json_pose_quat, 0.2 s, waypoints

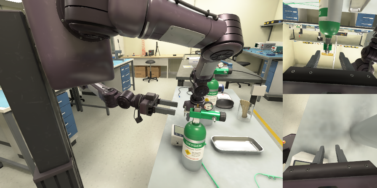R 565 -45 76, 8 24 -97, 94 -33 0, 32. L 334 -148 255, 64 -77 -6, 77 64 0, 56. Base. Camera 3 -514 513, 43 82 -37, 88 -48 -5
{"right": {"position": [0.565, -0.045, 0.076], "rotation": [0.076, -0.809, -0.573, -0.106], "gripper": 0.032}, "left": {"position": [0.334, -0.148, 0.255], "rotation": [0.621, 0.309, 0.660, -0.290], "gripper": 0.056}, "base": [0.000, 0.000, 0.000]}

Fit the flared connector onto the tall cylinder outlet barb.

{"right": {"position": [0.565, -0.045, 0.075]}}
